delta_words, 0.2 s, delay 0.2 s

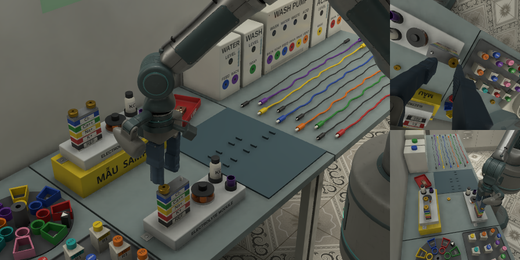R -98 769 981, -4 100 -4, -56 -6 -83, 38. Base. Camera 943, -1 55 84, 100 2 0

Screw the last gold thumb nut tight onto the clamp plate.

R right 10 up 5 away 108 tipaway 2 ccw 27 B500500500
